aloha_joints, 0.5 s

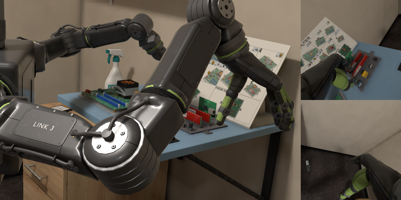R joints 91 43 -50 94 -116 104 -141, 539 -241 993, 0 0 -100, 100 0 0, 96, tips 15 -12 123, 21 106 124, 4 106 125, -13 107 122, -28 104 102. L joints 91 72 -73 110 70 -78 43, 500 346 889, 4 0 -100, -100 -7 -4, 12, tips 15 -28 124, 16 -65 125, 6 -43 74, -10 -40 65, -21 -39 59. Torso joints 225. Base. Camera 232 -997 1253, 14 95 -28, 99 -13 7
[1.589, 1.251, -1.268, 1.922, 1.224, -1.359, 0.743, 0.12, 0.015, -0.028, 0.124, 0.016, -0.065, 0.125, 0.006, -0.043, 0.074, -0.010, -0.040, 0.065, -0.021, -0.039, 0.059, 1.583, 0.747, -0.877, 1.643, -2.016, 1.811, -2.460, 1.00, 0.015, -0.012, 0.123, 0.021, 0.106, 0.124, 0.004, 0.106, 0.125, -0.013, 0.107, 0.122, -0.028, 0.104, 0.102, 0.225, 0.000, 0.000, 0.000]

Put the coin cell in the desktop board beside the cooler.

[1.524, 0.964, -1.356, 1.917, 0.896, -1.632, 1.370, 0.15, 0.015, -0.026, 0.125, 0.015, -0.067, 0.126, 0.006, -0.043, 0.075, -0.010, -0.040, 0.066, -0.021, -0.039, 0.059, 1.585, 0.747, -0.876, 1.645, -2.014, 1.814, -2.459, 1.00, 0.015, -0.012, 0.123, 0.021, 0.106, 0.124, 0.004, 0.106, 0.125, -0.013, 0.107, 0.122, -0.028, 0.104, 0.102, 0.225, 0.000, 0.000, 0.000]
